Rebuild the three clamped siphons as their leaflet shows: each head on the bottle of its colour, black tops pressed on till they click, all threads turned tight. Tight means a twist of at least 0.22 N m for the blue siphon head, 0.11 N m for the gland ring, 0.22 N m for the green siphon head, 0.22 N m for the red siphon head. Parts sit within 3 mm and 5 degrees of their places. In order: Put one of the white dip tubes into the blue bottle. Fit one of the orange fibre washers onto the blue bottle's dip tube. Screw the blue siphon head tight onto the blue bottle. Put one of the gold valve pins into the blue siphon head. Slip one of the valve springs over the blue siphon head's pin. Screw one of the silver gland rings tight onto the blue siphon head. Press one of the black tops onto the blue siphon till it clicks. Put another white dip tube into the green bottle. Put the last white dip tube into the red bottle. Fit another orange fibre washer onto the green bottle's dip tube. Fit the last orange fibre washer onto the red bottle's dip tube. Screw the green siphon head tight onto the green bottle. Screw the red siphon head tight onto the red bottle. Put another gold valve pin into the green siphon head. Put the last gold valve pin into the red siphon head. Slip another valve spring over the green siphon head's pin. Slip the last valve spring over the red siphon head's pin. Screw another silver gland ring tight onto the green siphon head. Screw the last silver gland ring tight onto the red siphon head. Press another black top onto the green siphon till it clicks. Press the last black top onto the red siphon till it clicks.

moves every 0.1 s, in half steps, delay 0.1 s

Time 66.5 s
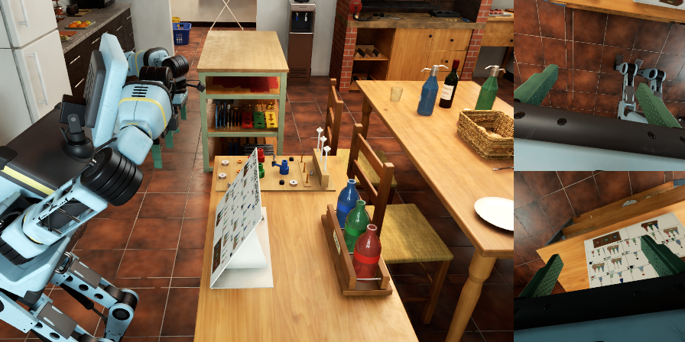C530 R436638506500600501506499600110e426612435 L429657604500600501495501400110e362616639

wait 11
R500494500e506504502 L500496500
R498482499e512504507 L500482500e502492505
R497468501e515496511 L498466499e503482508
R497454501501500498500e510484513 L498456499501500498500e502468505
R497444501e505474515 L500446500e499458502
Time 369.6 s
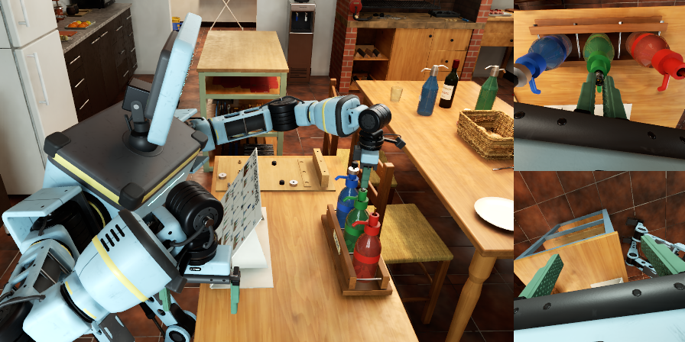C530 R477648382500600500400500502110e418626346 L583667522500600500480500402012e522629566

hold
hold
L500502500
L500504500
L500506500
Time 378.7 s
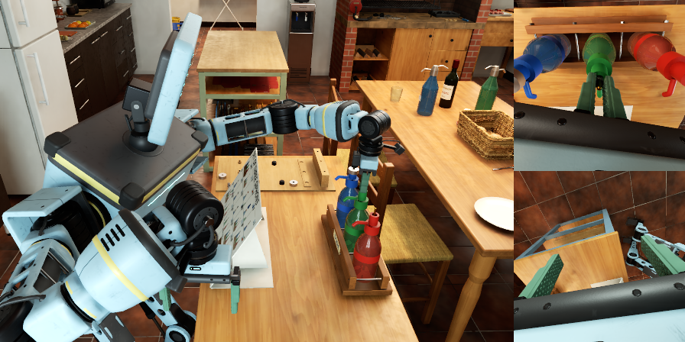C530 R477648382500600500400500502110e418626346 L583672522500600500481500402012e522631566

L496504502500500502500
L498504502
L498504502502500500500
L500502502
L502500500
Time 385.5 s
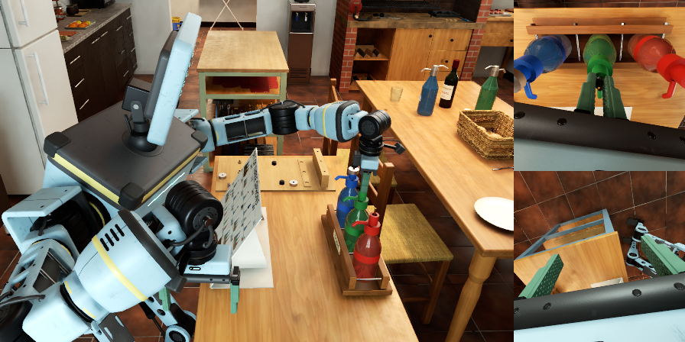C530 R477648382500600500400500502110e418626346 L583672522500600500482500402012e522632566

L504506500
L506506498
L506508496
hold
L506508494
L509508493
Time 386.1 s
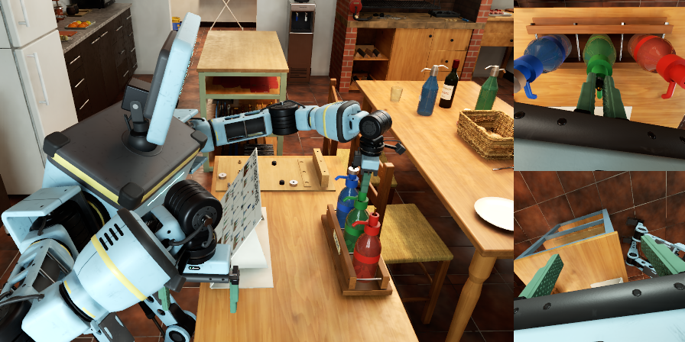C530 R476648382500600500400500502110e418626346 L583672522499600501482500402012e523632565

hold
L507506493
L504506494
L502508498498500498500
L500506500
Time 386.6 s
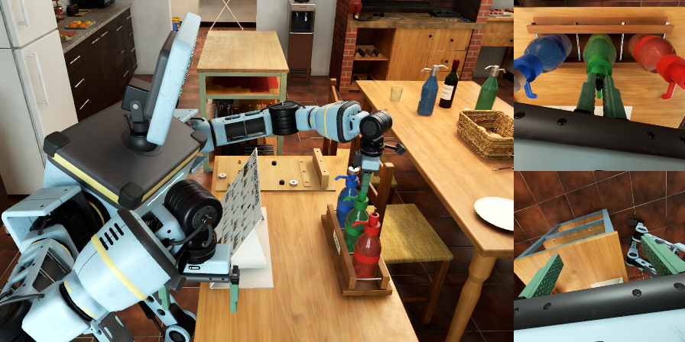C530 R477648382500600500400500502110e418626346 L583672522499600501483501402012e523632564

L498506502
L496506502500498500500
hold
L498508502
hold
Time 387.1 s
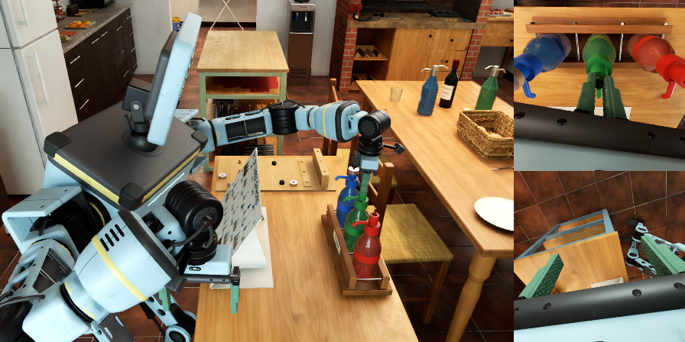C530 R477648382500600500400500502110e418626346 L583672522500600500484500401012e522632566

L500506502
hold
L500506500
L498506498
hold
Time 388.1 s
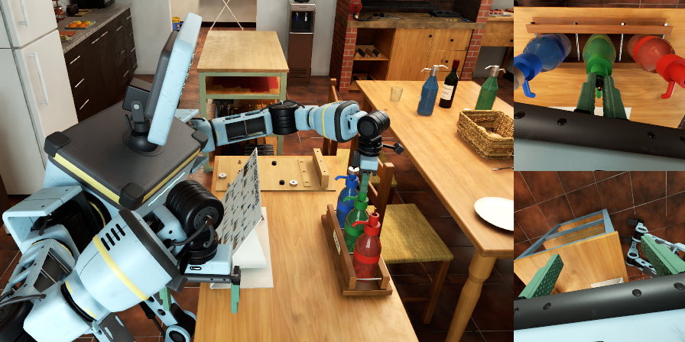C530 R477648382500600500400500502110e418626346 L583672522501600501484501401012e522632566

L500500500500500500500
hold
hold
hold
L500500500
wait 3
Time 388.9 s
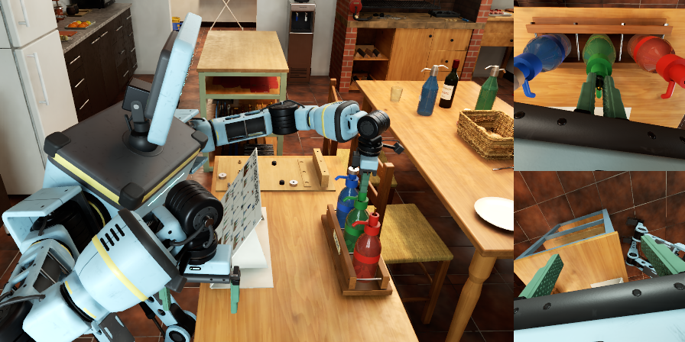C530 R477648382500600500400500502110e418626346 L583672522501600501484501401012e522632566

L500500500500500500512
hold
hold
hold
hold
hold
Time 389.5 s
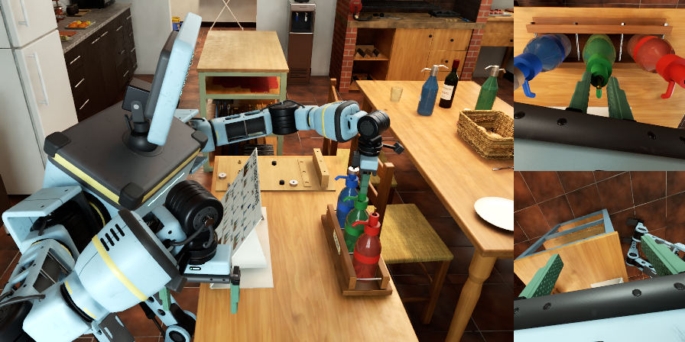C530 R477648382500600500400500502110e418626346 L583672522501600501484501401024e522632566

hold
L496480498500500502500
L490458497
L477442512500496500500
L459442531500490500503
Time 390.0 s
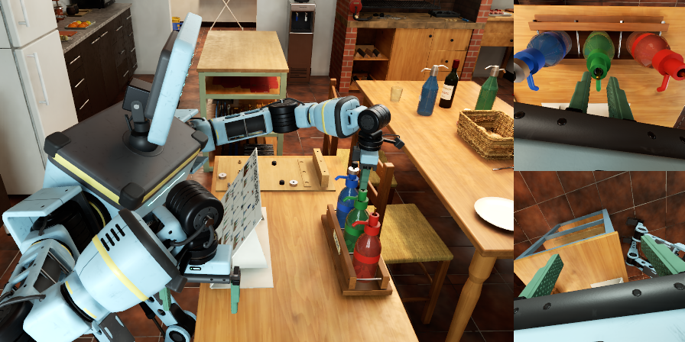C530 R477648382500600500400500502110e418626346 L580664522500600501485501401024e522629567

L444456554500484500500e472488570
Re498500500 L432474569500480500500e459484589
L429488581500478502500e450492594
L429496585500478502500e447506590
L433498585500478502500
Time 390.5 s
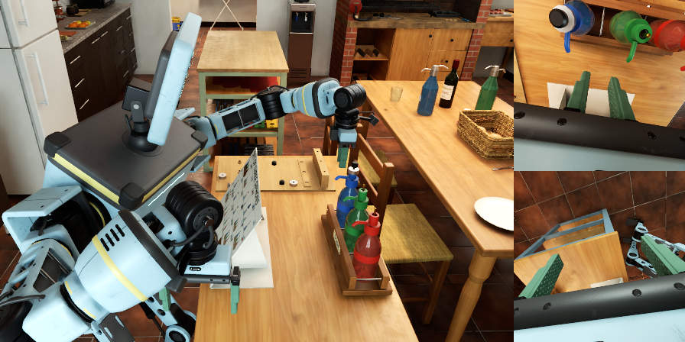C530 R477648382500600500400500502110e418626346 L565657538500600501501501400027e513627585

L435506585500478502500
L437506585500478502500
L437510587500478502500
L439512589500478502500
L443512584500480500500
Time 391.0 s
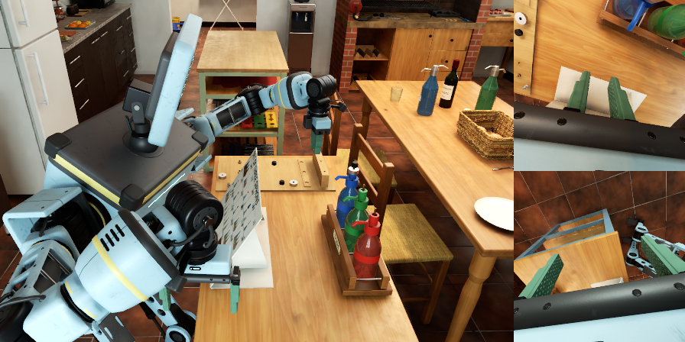C530 R477648382500600500400500502110e418626346 L546659564500600500524500403027e492635610

L459510559502486500500
L475506534502490502500
L484506523500494502500
L486506521500494500500
L484506523500494500500
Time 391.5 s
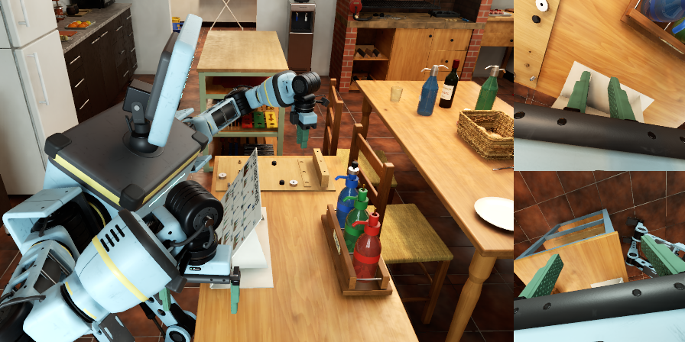C530 R477648382500600500400500502110e418626346 L538661574500600500532501405027e484638615

L484506523500494502500
L484506523500494502500
L473510538500490500500e456506519
L455516565500484500500
L441524582500480500500
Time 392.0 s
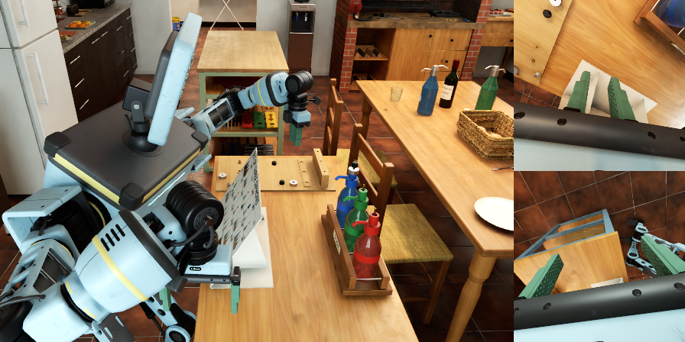C530 R477648382500600500400500502110e418626346 L532662583499600500540501408027e476641619

L437530583500478500500
L436530579500478500500e374462524
L434534575500478502500e364426515
L421538582500476502500e351406504
L411540587502474498500e350416492
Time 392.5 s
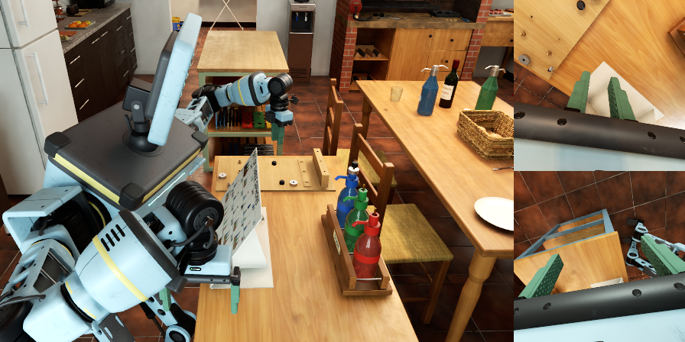C530 R477648382500600500400500502110e418626346 L517671602499600499556500417027e452641626

L412546573502474498500e375456484
L421554554500476500500e403492482
L427560538500478500500e415504479
L424564526500478500500e418506475
L423568514500478500500e424512474
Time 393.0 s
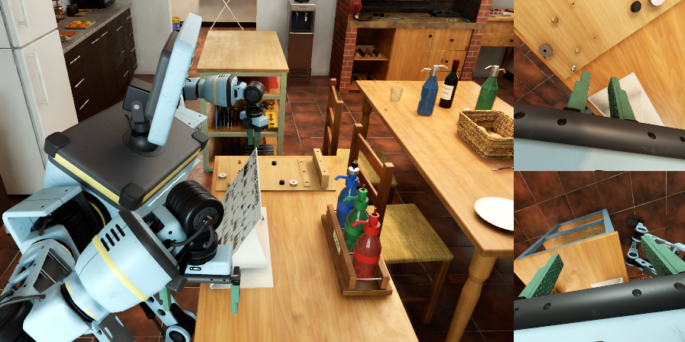C530 R477648382500600500400500502110e418626346 L494685618500600501573501432027e419631622

L425574504500478500500e432512473
L440568495500482500500e446514476
L455558490500486500500e461510481
L465550489500488500500e487458485
L467550489498488502500e513404489
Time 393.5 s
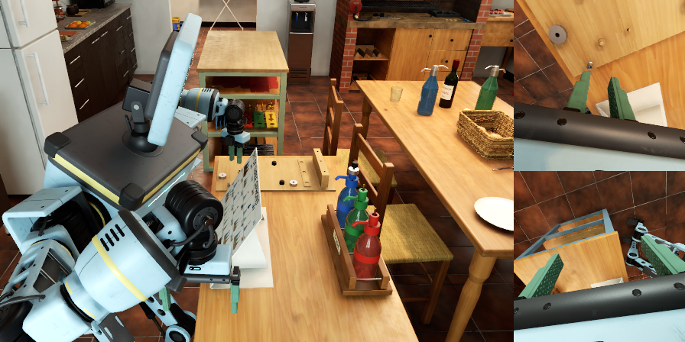C530 R477648382500600500400500502110e418626346 L476705618500600501584501446027e402630615

L467562485498484502500e522426496
L469572484500482500500e526462502
L479562488e532474507
L491540493500496500500e533478509
L496520496e522488506
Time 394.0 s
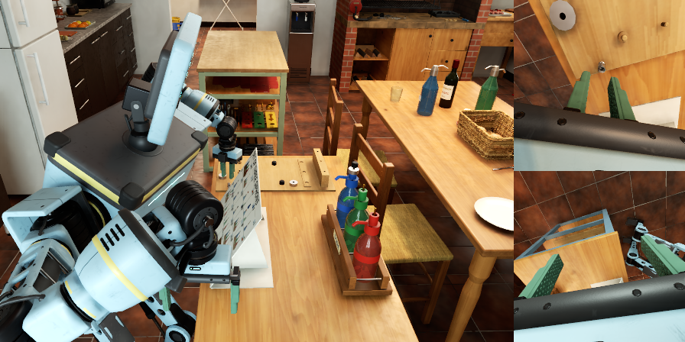C530 R477648382500600500400500502110e418626346 L470719615499600500589501455027e408618615

Le506496500
L500500500
hold
L502502502500500500497
L508514505498500498500
L511528507
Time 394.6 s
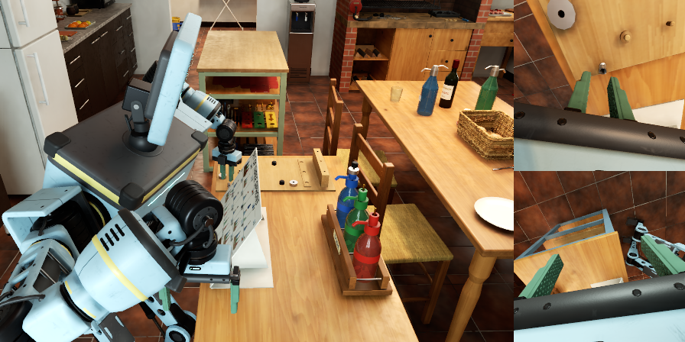C530 R477648382500600500400500502110e418626346 L470721615499600500590501456024e412618616

L509530507
L504524502
L500514500
hold
hold
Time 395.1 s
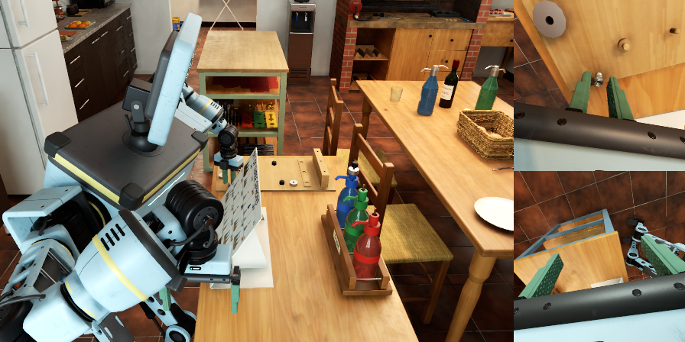C530 R477648382500600500400500502110e418626346 L471727616500600500590500456024e415620618

L500498500500500500477
hold
L500500500
hold
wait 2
L510484505
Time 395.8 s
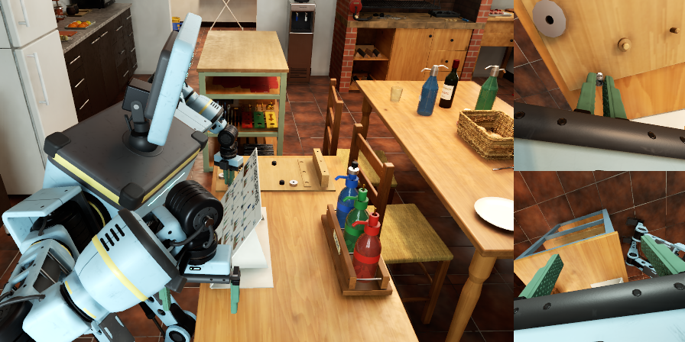C530 R477648382500600500400500502110e418626346 L471727616500600500590500456012e415620618

L525468512
L548460522e516500505
L570458530e531508512
L582456535500502500500e543512517
L586452535
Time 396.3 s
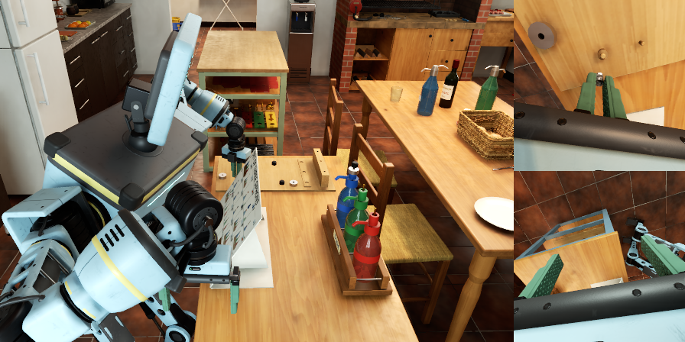C530 R477648382500600500400500502110e418626346 L484718621500600500590500456012e421621620

L586446531
L586442527
L583440519502500500500
L583436513
L582432502e554516508
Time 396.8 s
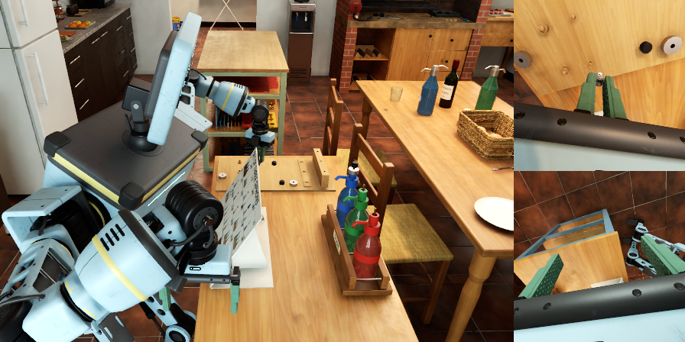C530 R477648382500600500400500502110e418626346 L504704628500600500589500455012e433622623

L577432492500502500500
L574430478
L569432465
L562434449
L557438438
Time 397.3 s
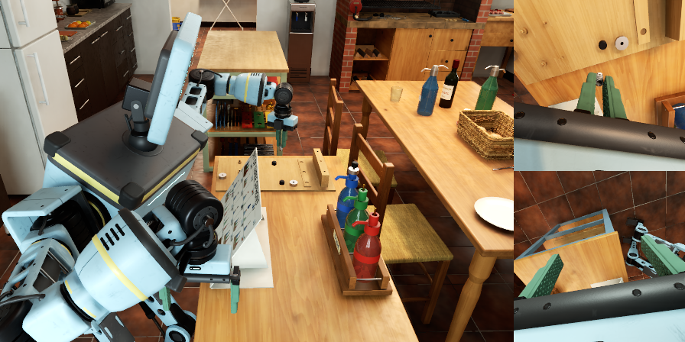C530 R477648382500600500400500502110e418626346 L525685624500600499589500454012e449626624

L552444428502502498500
L546452421
L543458415
L541462411
L539466407
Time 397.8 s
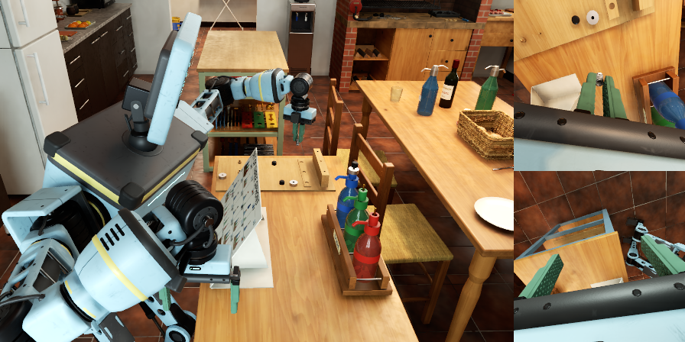C530 R477648382500600500400500502110e418626346 L541669601500600500589500454012e471635621

L535472410
L525480436e564530471
L515488461500502500500
L510492473
L508496475e519496491
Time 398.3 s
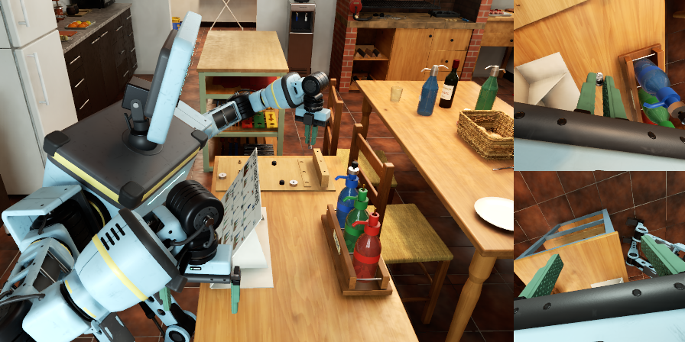C530 R477648382500600500400500502110e418625346 L548663584500600500588500453012e486643615

Re500502502 L510492475e513482493
L510492475e513484493
L510494475e517490491
L513492461e525494484
L523484432e547486466
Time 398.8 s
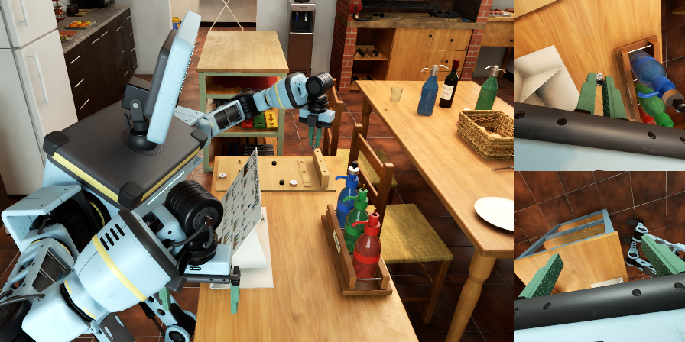C530 R477648382500600500400500502110e418626346 L550662577500600500588500453012e490640612

L533482408e562482449
L538484399e565480441
L536488401500502500500e559478438
L534486402e553468438
Re498498500 L536488401e545458433
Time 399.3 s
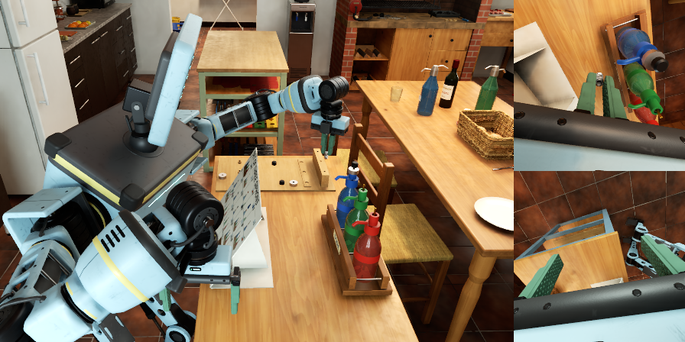C530 R477648382500600500400500502110e418626346 L559658554500600500588500453012e505635598

L538492399e540450427
L538494401e540464423
L538494403e539476417
L538498403
L540500401
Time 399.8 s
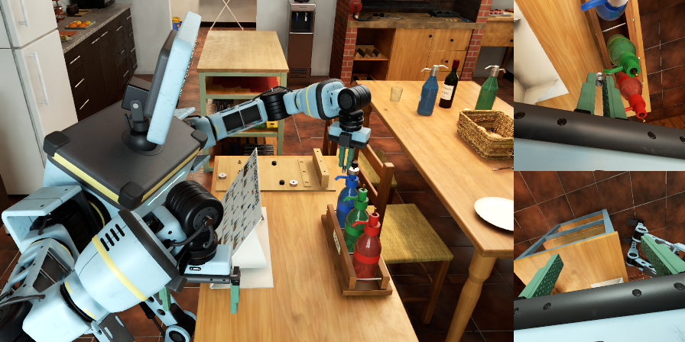C530 R477648382500600500400500502110e418626346 L569656527500600500588500452012e517625577

L540502399500502498500
L540506401
L539510407
L537514419
L527516438
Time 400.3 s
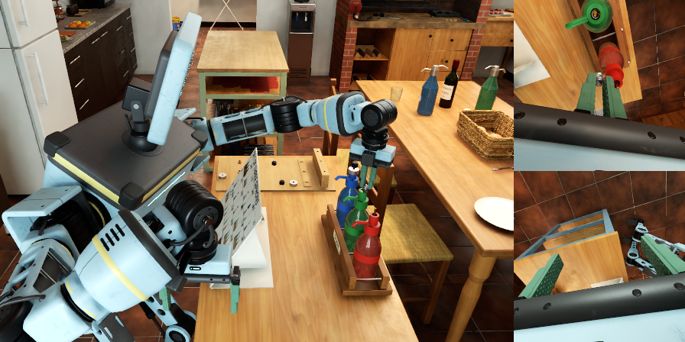C530 R477648382500600500400500502110e418626346 L581657498500600500588500452012e524623542

L517514461
L509510483
hold
hold
hold
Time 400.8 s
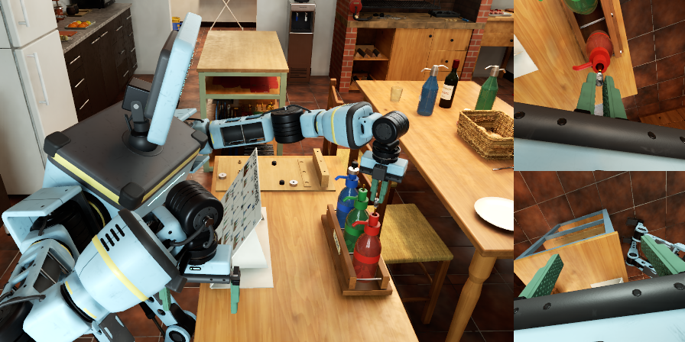C530 R477648382500600500400500502110e418626346 L584660491500600500588500452012e524624534

hold
L502502500
L504506500
L504508500
L502510502
L500510502
